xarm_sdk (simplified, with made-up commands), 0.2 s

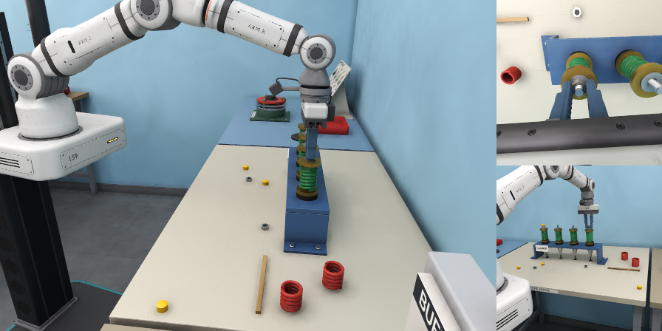R 785 70 216, 0 0 -100, -29 96 0, 18. Base. Camera 928 -724 507, -32 87 -38, 94 35 1
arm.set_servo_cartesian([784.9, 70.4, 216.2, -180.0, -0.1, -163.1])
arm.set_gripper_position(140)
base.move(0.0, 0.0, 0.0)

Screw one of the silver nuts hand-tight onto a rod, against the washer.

arm.set_servo_cartesian([784.1, 70.7, 215.7, -180.0, -0.1, -190.7])
arm.set_gripper_position(1)
base.move(0.1, 0.0, 0.0)
